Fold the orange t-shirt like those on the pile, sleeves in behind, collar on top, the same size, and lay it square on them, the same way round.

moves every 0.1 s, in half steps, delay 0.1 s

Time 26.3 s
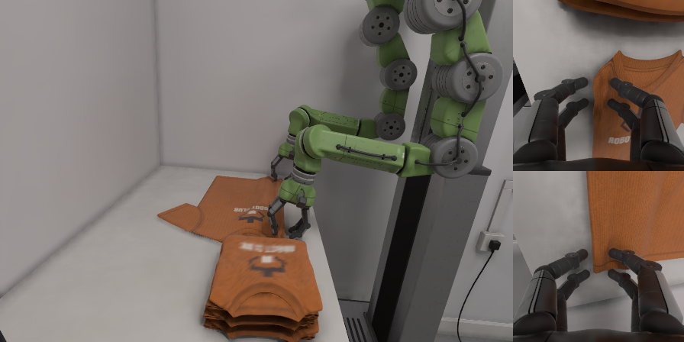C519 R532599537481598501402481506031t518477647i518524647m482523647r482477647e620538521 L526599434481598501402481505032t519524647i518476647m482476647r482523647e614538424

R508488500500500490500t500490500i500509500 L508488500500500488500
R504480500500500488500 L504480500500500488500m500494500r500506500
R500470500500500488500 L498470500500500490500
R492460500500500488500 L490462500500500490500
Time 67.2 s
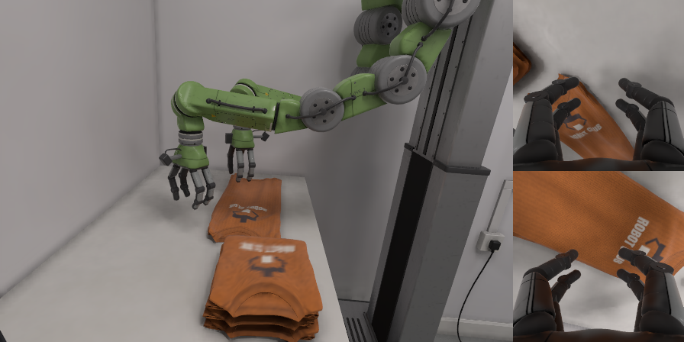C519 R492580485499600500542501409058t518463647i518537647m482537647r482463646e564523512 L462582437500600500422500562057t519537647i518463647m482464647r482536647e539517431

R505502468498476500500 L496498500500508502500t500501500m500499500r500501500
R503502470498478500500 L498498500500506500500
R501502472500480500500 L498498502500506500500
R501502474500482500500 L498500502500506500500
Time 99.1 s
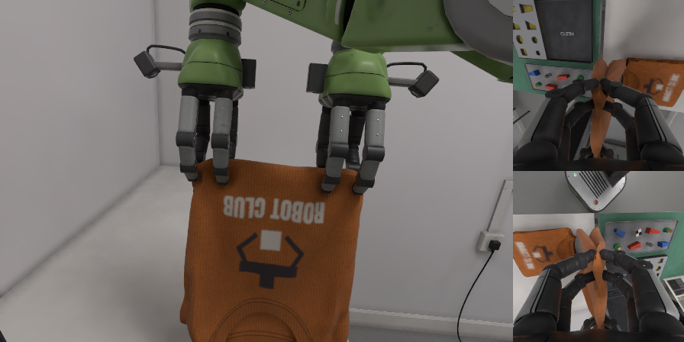C519 R527529336498598479495479402002t518491644i518508643m482510644r482491643e602489338 L488529338500598479505521598000t519509644i518493643m482491644r482509644e541483297

L503500497
R503500500
hold
hold
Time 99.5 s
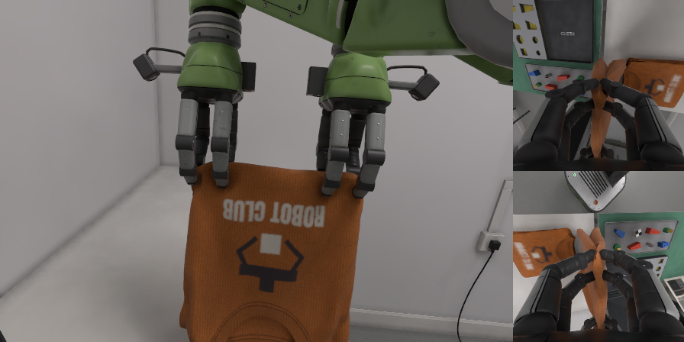C519 R527529336498598479495479402002t518491644i518508643m482510644r482491643e602490338 L488529338500598479505521598000t519509644i518493643m482491644r482509644e541483297

hold
R504500498 L504500501
R504510498e499512502 L504510498e499514502
R503528500e499528502 L504528498e499530502
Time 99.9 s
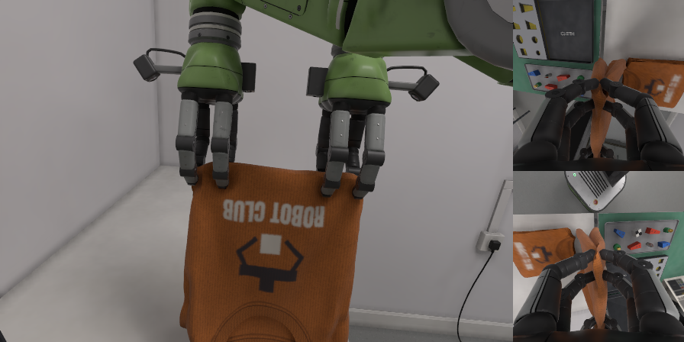C519 R527530336498598479495479402002t518491644i518508643m482510644r482491643e603491338 L488530338500598479505521598000t519509644i518493643m482491644r482509644e541485297

R503542500e499540502 L503542500e499542502
R503548500e499546502 L503548500e499546502
R503546500e499546502 L503546500e499546502
R503536500e497540503 L503534500e499540502
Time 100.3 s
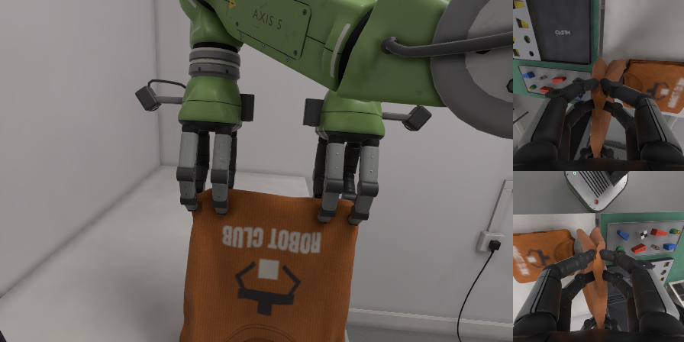C519 R527541336498598479495479402002t518491644i518508643m482510644r482491643e603500338 L488541338500598479505521598000t519509644i518493643m482491644r482509644e541494297

R503520500e496526502 L503518500e499524502
hold
hold
hold
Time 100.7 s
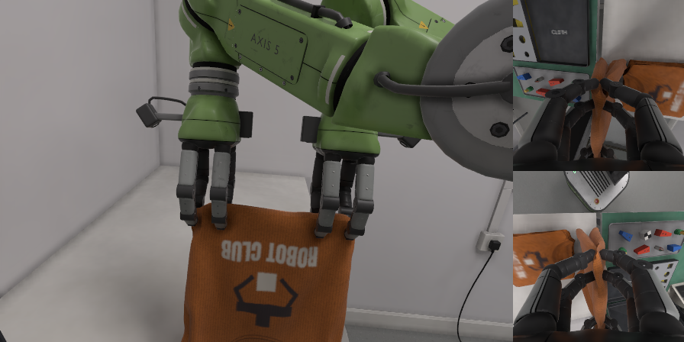C519 R527543336498598479495479402002t518491644i518508643m482510644r482491643e602504338 L488543338500598479505521598000t519509644i518493643m482491644r482509644e541497297

hold
L503500500
hold
hold
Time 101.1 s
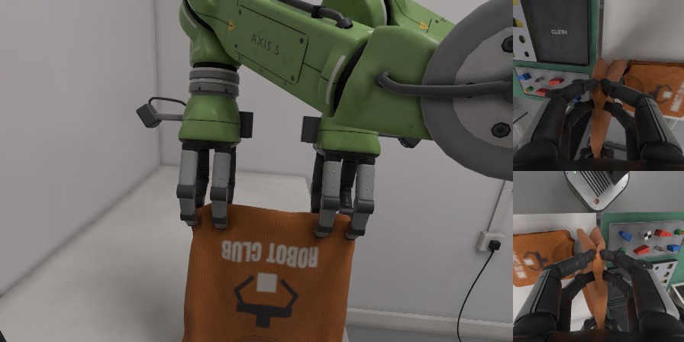C519 R527543336498598479495479402002t518491644i518508643m482510644r482491643e602504338 L488543338500598479505521598000t519509644i518493643m482491644r482509644e541497297

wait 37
B501499500
B507494500
R504498501 B518484500
R505500507497498500500 B529475500
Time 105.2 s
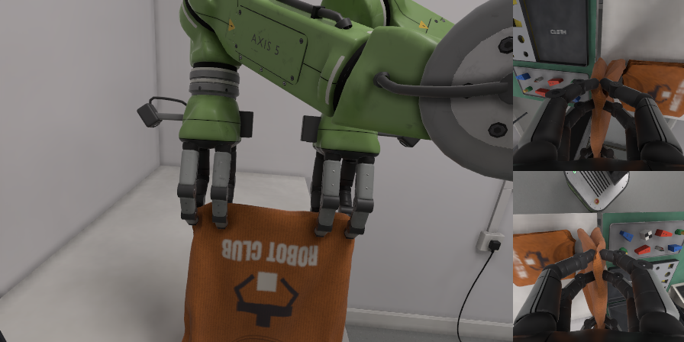C519 R528543339498598480495480402002t518491644i518508643m482510644r482491643e603504343 L488543341500598480505520598000t519509644i518493643m482491644r482509644e541497302

B536470500
B535470500
B528476500
B515487500
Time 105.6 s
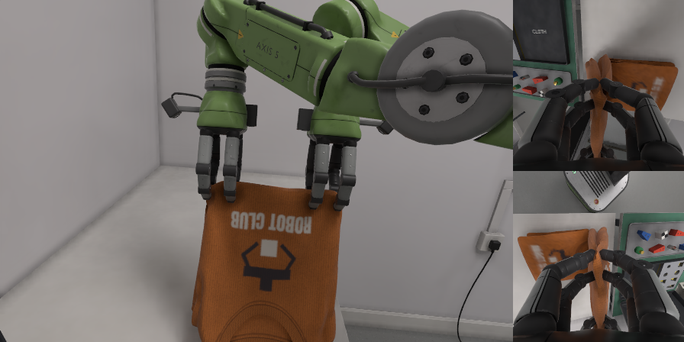C519 R529544362498597478496477403002t518491644i518508643m482510644r482491643e604504362 L489544364500597478505522597000t519509644i518493643m482491644r482509644e542497320

hold
hold
R499496482503500500500
hold
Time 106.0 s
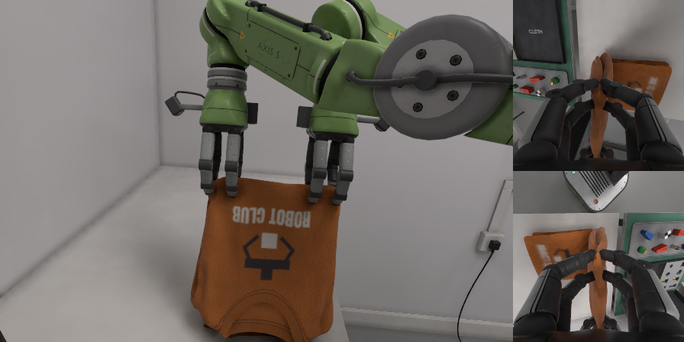C519 R529543358498598479496479402002t518491644i518508643m482510644r482491643e604504363 L489543360500598480505520598000t519509644i518493643m482491644r482509644e542497321

hold
hold
hold
hold
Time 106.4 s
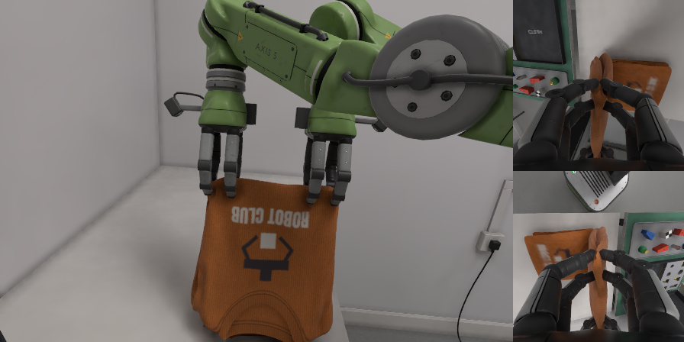C519 R529544361498598478495478402002t518491644i518508643m482510644r482491643e603504363 L489543363500598478505522598000t519509644i518493643m482491644r482509644e542497321

hold
hold
hold
L502500504
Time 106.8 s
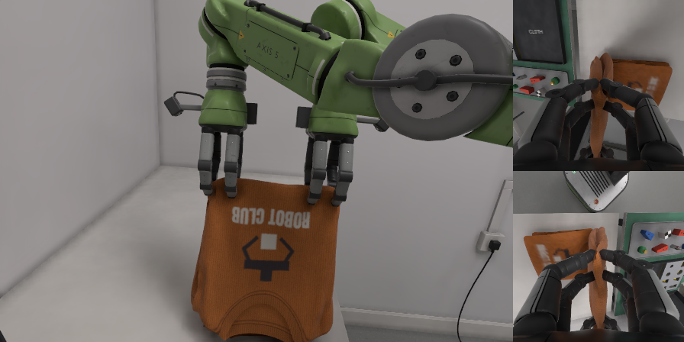C519 R529543360498598479496479402002t518491644i518508643m482510644r482491643e604504363 L489543362500598479505521598000t519509644i518493643m482491644r482509644e542497321

hold
hold
hold
hold
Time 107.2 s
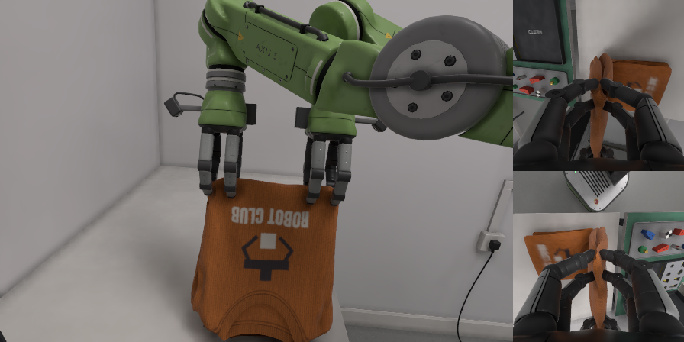C519 R529543361498598479495479402002t518491644i518508643m482510644r482491643e603504363 L489543363500598479505521598000t519509644i518493643m482491644r482509644e542498321

hold
hold
hold
hold
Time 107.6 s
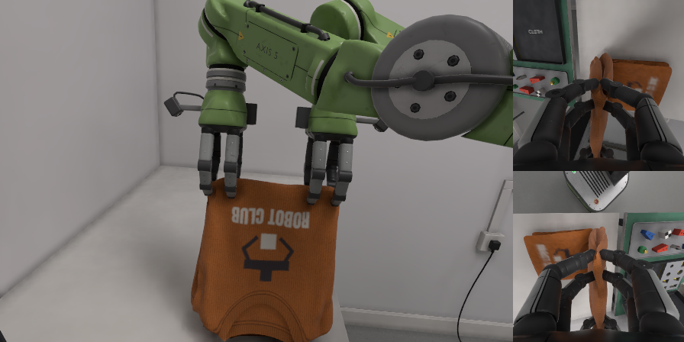C519 R529543360498598479495479402002t518491644i518508643m482510644r482491643e603504363 L489543362500598479505521598000t519509644i518493643m482491644r482509644e542498321

hold
hold
hold
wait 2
R503502505 L502502504
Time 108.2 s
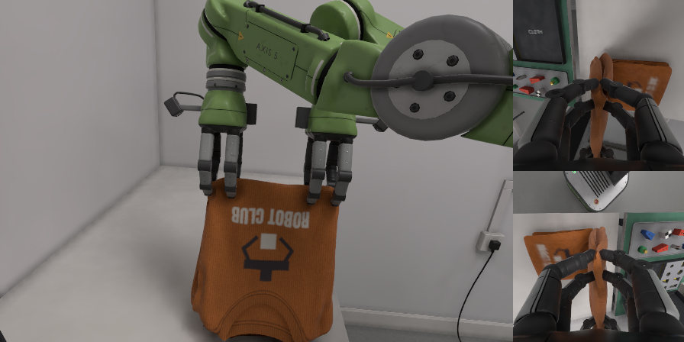C519 R529543360498598479495479402002t518491644i518508643m482510644r482491643e603504363 L489543362500598479505521598000t519509644i518493643m482491644r482509644e542498321

R502506510 L504504508
R504508511 L504506511
R506510512 L506508512
R504512514 L504510514
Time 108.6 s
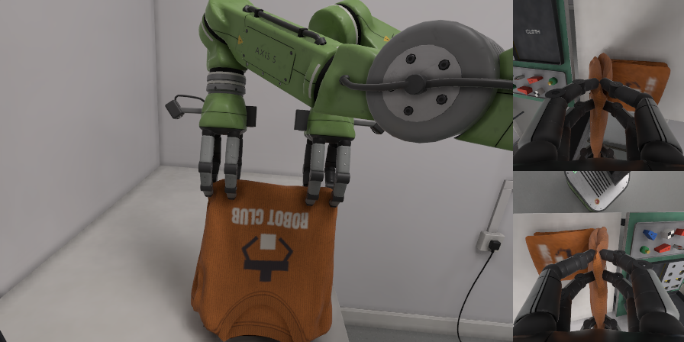C519 R529545363498598479495479402002t518491644i518508643m482510644r482491643e604505364 L489545365500598479505521598000t519509644i518493643m482491644r482509644e541499323

R505512517 L505510517
R505512517 L505514517
R505514519 L503516518
R504516521 L505516519e496506512
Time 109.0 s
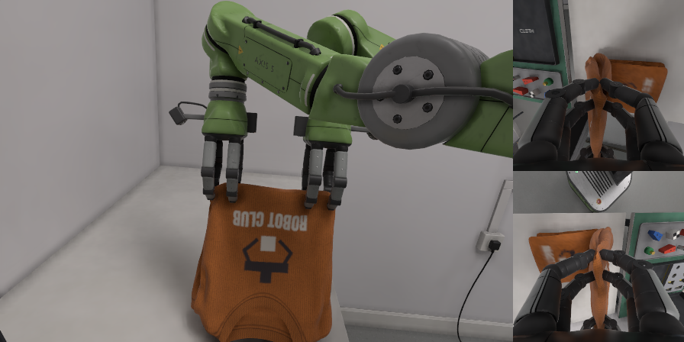C519 R529548367498598479495479402002t518491644i518508643m482510644r482491643e604506365 L489549368500598479505521598000t519509644i518493643m482491644r482509644e540501325

R504516521 L505516522502500501500e497500513
R505518522 L505518522e497498513
R507520523 L505518522
R505522525501500498500 L505520525
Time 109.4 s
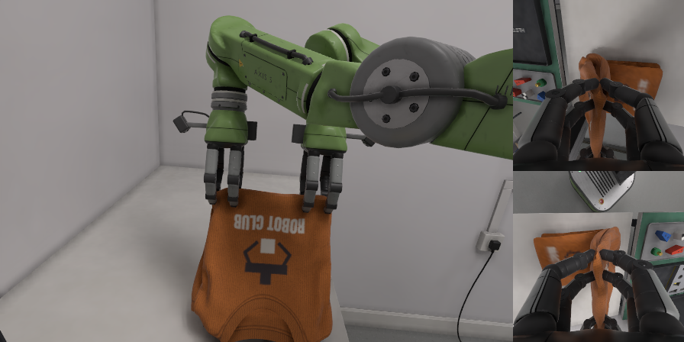C519 R529553372498598479495479402002t518491644i518508643m482510644r482491643e604508367 L490553373500598479505521598000t519509644i518493643m482491644r482509644e539501328

R505524525 L504520527
R504522527 L505522525502500501500
R504522527502500501500 L505524525
R504524527 L504524527
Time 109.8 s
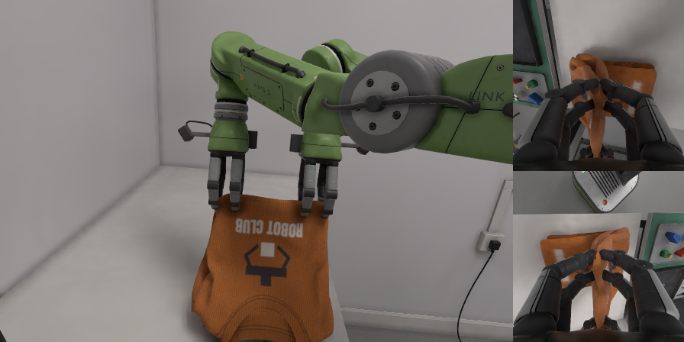C519 R530558378499598479495479402002t518491644i518508643m482510644r482491643e604509369 L490558379500598479505521598000t519509644i518493643m482491644r482509644e538504332

R505526525 L504524527
R504526527 L504526527
R504526529 L504526527502500501500
R504526527 L504524527
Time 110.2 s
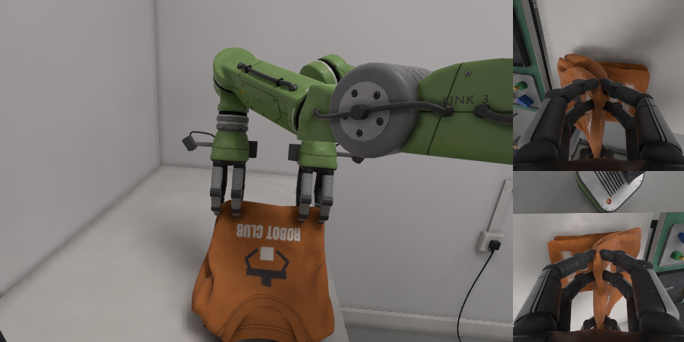C519 R530564383499598479495479402002t518491644i518508643m482510644r482491643e604512371 L490564385500598479504521598000t519509644i518493643m482491644r482509644e537507336

R504526527 L504524527
R504526527503500500500 L504526527
R504526527 L504524527503500503500
R504526527 L504524527504500501500
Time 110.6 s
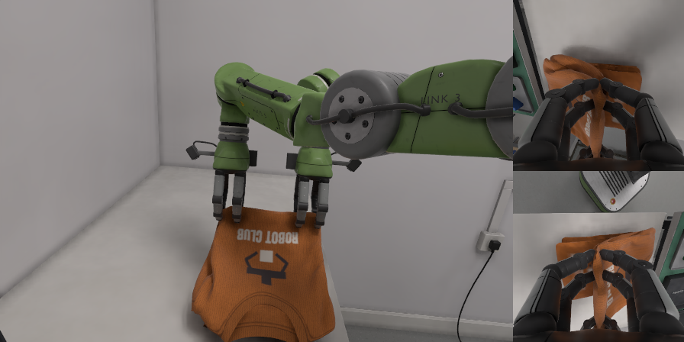C519 R530570390499598480495480402002t518491644i518508643m482510644r482491643e603513373 L491570391499598479504521598000t519509644i518493643m482491644r482509644e536508341

R504524527 L505524525
R504522527502500501500 L504522524
R504522527 L504522524
R504522524 L504522524503500500500
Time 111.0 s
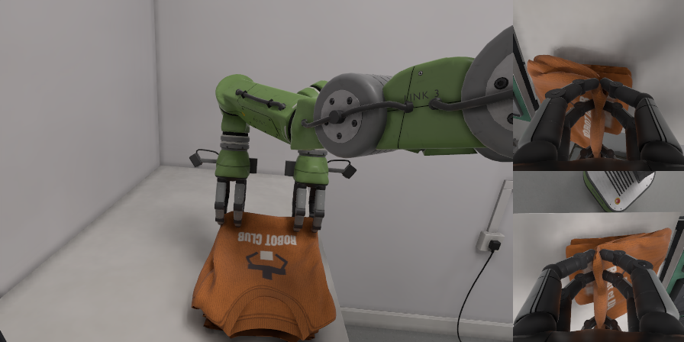C519 R531576396499598481495481402002t518491644i518508643m482510644r482491643e602514376 L491576397499598480504520598000t519509644i518493643m482491644r482509644e534509345

R504522521503500500500 L505520522
R504520521 L504518521
R505518519 L503518518503500503500
R503518518 L502518517
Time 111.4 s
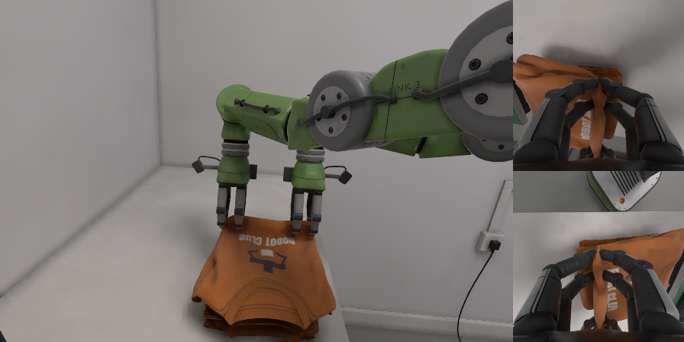C519 R531581400499598482495482402002t518491644i518508643m482510644r482491643e601515378 L491581402499598481504519598000t519509644i518493643m482491644r482509644e533508349

R502516517502500501500 L503516515
R503516515 L503514515503500500500
R504516514 L504514514
R503512513502500501500 L503512513
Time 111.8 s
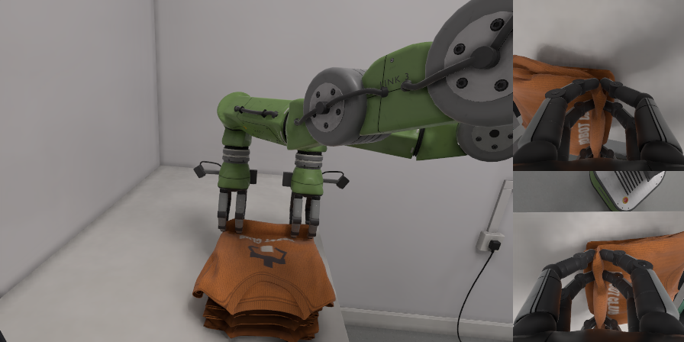C519 R531584404499598482495482402002t518491644i518508643m482510644r482491643e601515379 L492584405499598482504518598000t519509644i518493643m482491644r482509644e532507351

R504512511 L502510510
R504512508 L504508508
R504510508r500536476 L502508507
R502508507
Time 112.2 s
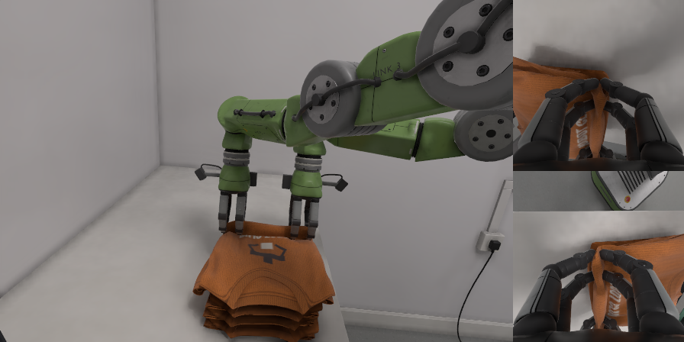C519 R531586406498598483495483402002t518491644i518508643m482510644r482491644e600516381 L492586408499598483504517598000t519509644i518493643m482491644r482509644e531505355

hold
hold
hold
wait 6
L503504500
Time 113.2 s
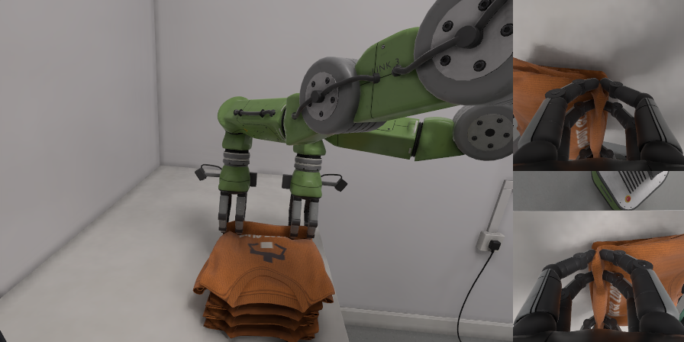C519 R531586406498598483495483402002t518491644i518508643m482510644r482491644e600516381 L492586408499598483504517598000t519509644i518493643m482491644r482509644e531505355

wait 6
R504502501 L503500500
R503498503t500523487i500468480m500466478r500533479 L503496500m500537475r500464476
R503496505503500500500t500517492i500476487m500473485r500526486 L503494503503500500500t500481490i500525485m500529483r500472484
R505494507504500498500t500514494i500480490m500477489r500521489 L503492505t500496498i500506498m500509496r500491497
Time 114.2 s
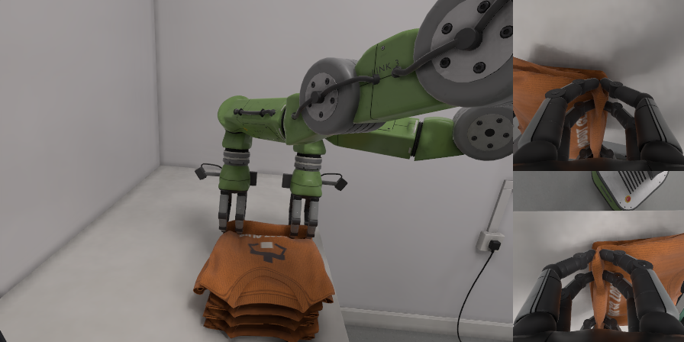C519 R531585407498599483495483402002t518490644i518508643m482510644r482491644e600516381 L492586409499599483504517599000t519509644i518493643m482491644r482509644e531505355

R505494507506500499500t500508496i500487494m500485493r500514493 L503492505506500499500t500512502i500487503m500489502r500510502
R502492510507500501500t500499500i500499500m500497499r500502499 L502490510507500501500t500508502i500489503m500492502r500508502
R504494511508500499500t500488502i500513503m500512502r500488502 L505494509507500501500t500514502i500482503m500486502r500514502
R503494513508500499500t500493502i500510503m500508502r500492502 L504494511508500499500t500504501i500493502m500492502r500507501
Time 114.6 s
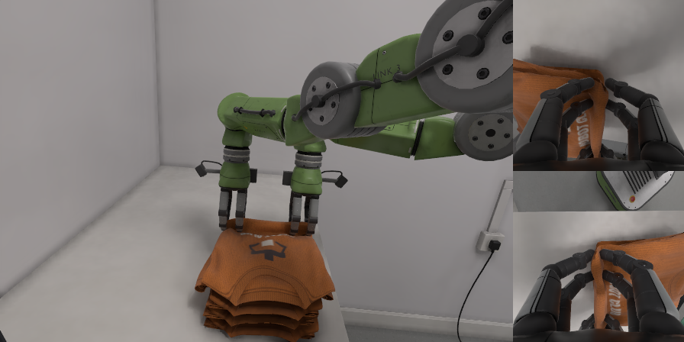C519 R531584409499599487495487401005t518488645i518509644m482511645r482489645e600516380 L492584411499599487504513599017t519517646i518484645m482484646r482516646e531506354

R502494510506500499500t500489502i500515503m500514502r500487502 L502494510508500499500t500507501i500492501m500492501r500508501
R502494510506500499500t500497501i500506501m500505501r500495501 L502492510507500501500t500502500i500497500m500497500r500503500
R502494510506500499500t500493500i500508500m500508500r500492500 L502494507504500501500t500508500i500493500m500493500r500507500
R502492507506500499500t500490500i500510500m500510500r500490500 L503492505506500499500t500511500i500489500m500489500r500511500
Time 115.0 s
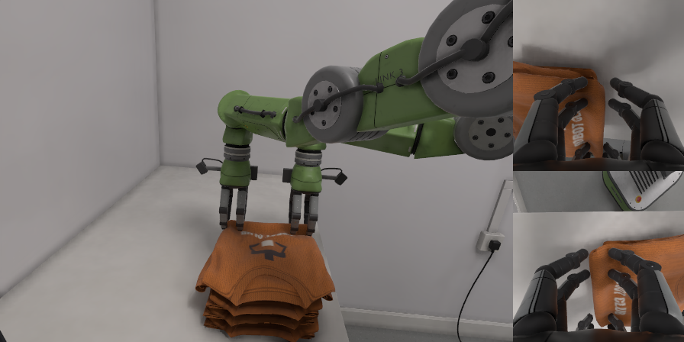C519 R532583412500600492495492400030t518477647i518523647m482523647r482477647e600515380 L492583414500600492504508600034t519525647i518475647m482474647r482525647e532507353

R502488504506500499500t500485500i500515500m500515500r500485500 L503486503t500516500i500484500m500485500r500516500
R504482501t500483500i500517500m500517500r500483500 L503482500503500500500t500515500i500484500m500485500r500516500
R503474500503500500500t500487500i500514500m500514500r500486500 L503474500
R501466498503500500500 L503466497503500500500
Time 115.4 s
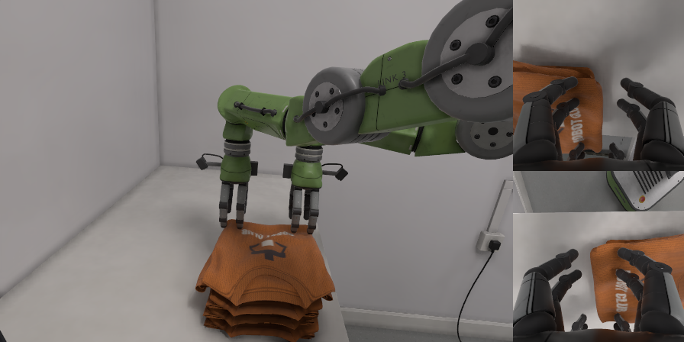C519 R532580413500600495495495400066t518459647i518541647m482541647r482460647e601514380 L492580414500600495504505600069t519543647i518458647m482458647r482542647e532507352

R501454496504500501500 L503452497504500501500
R503446493506500499500 L502446494506500499500
R503440490506500499500e498472493 L500440490506500499500e498496496
R500438487 L501438486
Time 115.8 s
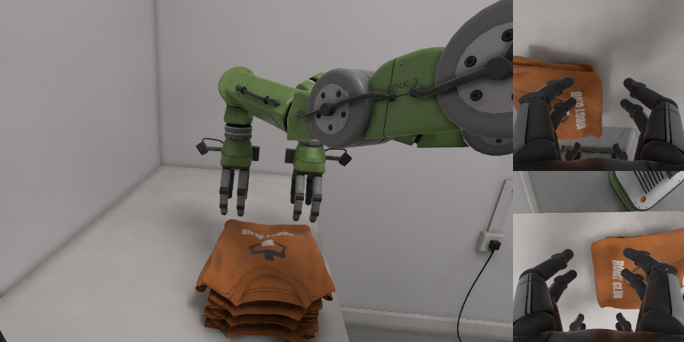C519 R532570412499600499495499400072t518456647i518544647m482544647r482456647e602513378 L492570414500600499504501600072t519544647i518456647m482456647r482544647e533507349

R500442487503500500500 L501442486503500500500
R501450486 L501450486
R500460487 L500460487
R500472490 L500472490
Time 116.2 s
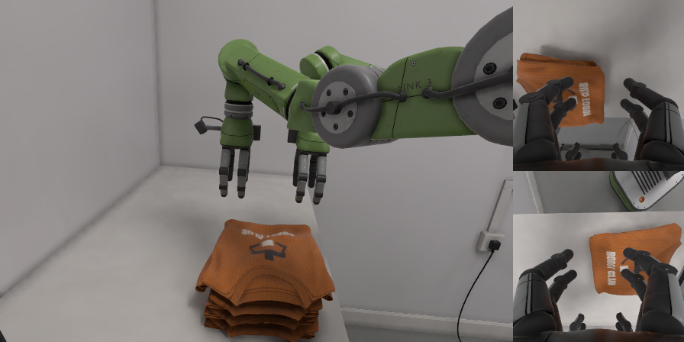C519 R532558409499600501495501400073t518456647i518544647m482544647r482456647e602507377 L492558411500600501504499600072t519544647i518456647m482456647r482544647e534506346

R502486494498500499500 L502486494
hold
hold
hold
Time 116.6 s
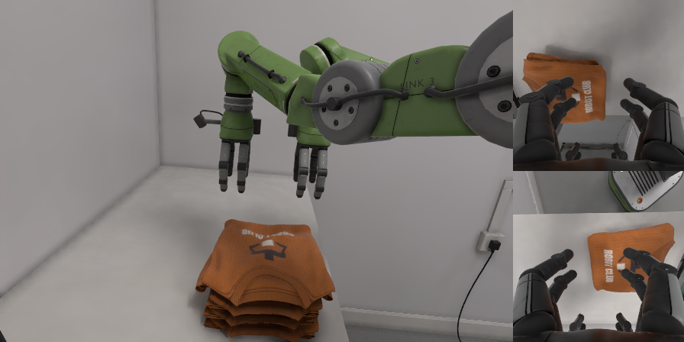C519 R532556408500600500495500400073t518456647i518544647m482544647r482456647e601506376 L492556410500600500504500600072t519544647i518456647m482456647r482544647e534505346

R508500491 L498498490i500501500m500501500r500499500
R511500480t500504499i500494499m500493499r500507499 L492500481t500495499i500507499m500507499r500493499
R514500473t500502500i500498500m500498500r500502500 L487500474t500498500i500502500m500502500r500498500
R517502470t500506499i500491499m500491499r500509499 L483500471t500494499i500508499m500508499r500492499
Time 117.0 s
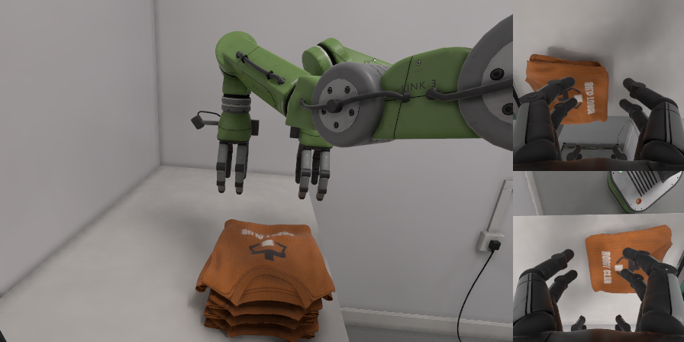C519 R533556405500600500495500400067t518458646i518541647m482541646r482460646e604507375 L490556407500600500504500600065t519541646i518460646m482460647r482540646e533506344

R518504465t500515498i500480497m500481497r500519497 L481504466500502500500t500499500i500500501m500499500r500499500
R520506462t500503500i500496500m500495500r500505500 L481506464t500498500i500502500m500502500r500498500
R522508461i500503501m500504501r500496501 L477508461t500497500i500504500m500504500r500497500
R522512456500502500500t500497501i500506501m500506501r500493501 L476512460t500497500i500503500m500503500
